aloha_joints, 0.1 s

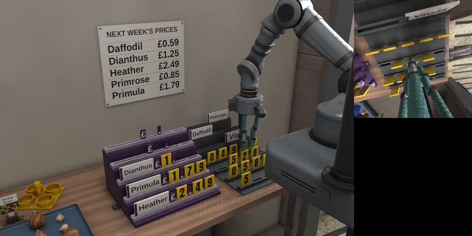R joints 71 -83 45 108 -8 31 -26, 468 -71 83, 0 0 -100, 50 -86 0, 30. Torso joints 818. Base. Camera -351 717 623, 80 -48 -36, -52 -86 -2
[1.244, -1.457, 0.780, 1.884, -0.134, 0.550, -0.462, 0.23, 0.818, 0.000, 0.000, 0.000]

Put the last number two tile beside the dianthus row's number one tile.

[1.271, -1.487, 0.851, 1.860, -0.118, 0.496, -0.446, 0.17, 0.820, 0.000, 0.000, 0.000]
